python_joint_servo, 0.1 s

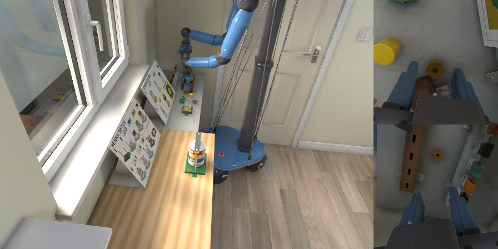R joints -10 4 100 0 -104 -106, 454 -151 193, 0 0 -100, 90 43 0, 38. L joints -30 11 63 0 -73 90, 424 19 34, 0 0 -100, 87 -50 0, 50. Torso joints 830. Base. Camera 245 1807 1076, 7 -79 -61, -99 -12 4
right.servo_j([-0.171, 0.069, 1.747, 0.001, -1.814, -1.842])
right.gripper.move(0.038)
left.servo_j([-0.520, 0.185, 1.094, -0.003, -1.280, 1.569])
left.gripper.move(0.050)
torso.move(0.830)
base.move(0.000, 0.000, 0.000)

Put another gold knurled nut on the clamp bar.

right.servo_j([-0.172, 0.068, 1.749, 0.001, -1.814, -1.841])
left.servo_j([-0.513, 0.208, 1.009, 0.007, -1.218, 1.559])
